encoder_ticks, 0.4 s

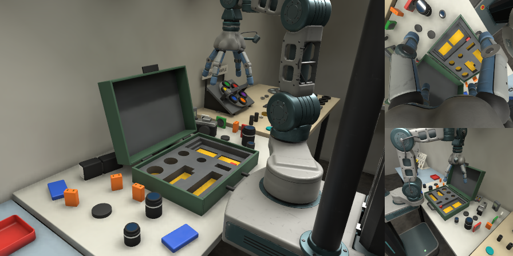R joints 66 -40 -4 94 -24 90 -92, 408 -253 341, 0 0 -100, 0 100 0, 160, tips 0 -93 158, 93 0 158, 0 93 158, -93 0 158. Torso joints 591. Base. Camera -92 680 563, 53 -76 -38, -81 -58 4
2796,1593,1999,3121,1777,3072,1002,160,0,-93,158,93,0,158,0,93,158,-93,0,158,591,0,0,2048

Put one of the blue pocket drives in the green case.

2734,1607,1960,3145,2015,3086,820,146,0,-81,158,81,0,158,0,81,158,-81,0,158,590,0,0,2048
